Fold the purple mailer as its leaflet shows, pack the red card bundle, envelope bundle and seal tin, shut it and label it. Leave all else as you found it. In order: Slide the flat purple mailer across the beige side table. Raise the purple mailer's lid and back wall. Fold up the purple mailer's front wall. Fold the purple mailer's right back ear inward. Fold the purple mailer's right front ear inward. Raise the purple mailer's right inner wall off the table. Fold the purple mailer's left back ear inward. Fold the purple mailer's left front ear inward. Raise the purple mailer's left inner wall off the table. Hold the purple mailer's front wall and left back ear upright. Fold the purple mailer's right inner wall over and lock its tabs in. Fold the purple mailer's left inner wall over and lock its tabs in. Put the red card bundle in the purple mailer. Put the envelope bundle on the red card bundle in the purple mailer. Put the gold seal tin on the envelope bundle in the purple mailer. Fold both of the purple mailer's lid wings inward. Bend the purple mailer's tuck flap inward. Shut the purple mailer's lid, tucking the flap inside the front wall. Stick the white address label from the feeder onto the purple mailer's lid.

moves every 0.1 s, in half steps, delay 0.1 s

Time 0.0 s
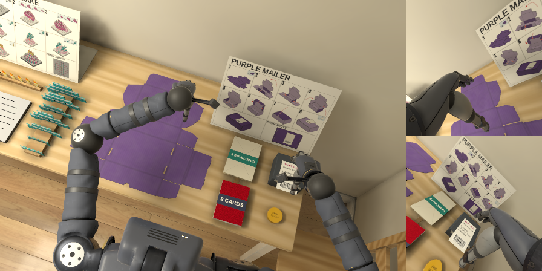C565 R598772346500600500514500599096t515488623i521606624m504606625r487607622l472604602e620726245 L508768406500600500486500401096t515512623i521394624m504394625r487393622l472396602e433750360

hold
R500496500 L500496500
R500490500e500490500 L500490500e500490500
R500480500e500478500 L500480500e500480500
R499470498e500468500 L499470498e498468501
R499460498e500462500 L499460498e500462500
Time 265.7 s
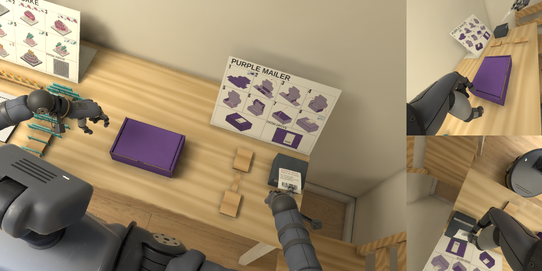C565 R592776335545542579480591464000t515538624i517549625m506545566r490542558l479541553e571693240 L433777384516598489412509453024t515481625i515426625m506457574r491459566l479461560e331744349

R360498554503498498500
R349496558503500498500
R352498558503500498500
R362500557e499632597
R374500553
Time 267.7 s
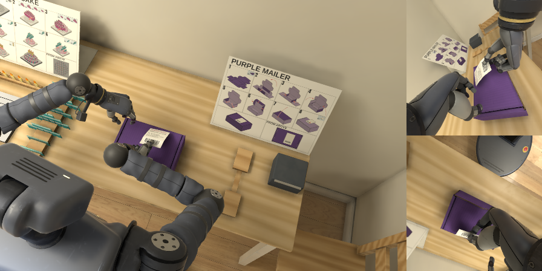C565 R477787374545538581482592467000t515537624i517548625m506545566r490542559l479541553e526763316 L455783395509599496401510504016t515474624i516430625m506456574r490460565l479461559e356751364

R494538485 L535508517507524501500t500502500i499500500m500500501r500500501
R498530488 L518504508504514500500
R498522492 Lt500502500
R497510495 L500500500
R499502498
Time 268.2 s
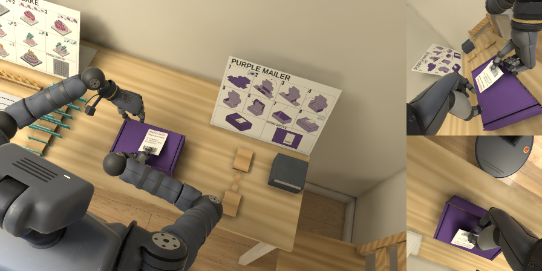C565 R475795371544538581482592467000t515537624i517548625m506545566r490542559l479541553e526766313 L462785398509600498402509520017t515476624i515430625m506457574r490460566l479461559e367751368

hold
L500500500
hold
hold
R500500500 L527510491500504504500
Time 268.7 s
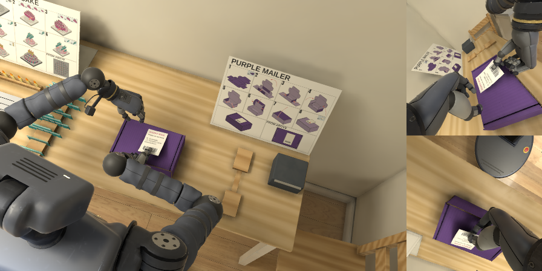C565 R475795371544538581481592467000t515537624i517548625m506545566r490542559l479541553e526767312 L462785398509600498402509520017t515476624i515430625m506457574r490460566l479461559e367751368

L555522483503508510500
R503500501 L573528479504510511500
R504500500 L573532479503510510500
L558532481501508506500
L540534485502504503500
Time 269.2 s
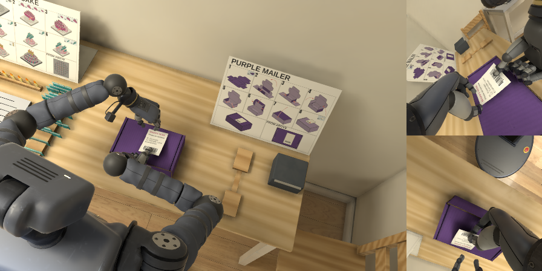C565 R476795371544538581481592467000t515537624i517548625m506545566r490542559l479541553e526766312 L476791394501600500404501527017t515476624i515430625m506457574r490460566l479461559e381752370

L526534490
Rt501505499i500499500 L519532494500500500500
Rt501502500i500499500 L511522496
Rt500499500i500501500 L505512497
Rt500497500i500501501 L502506499
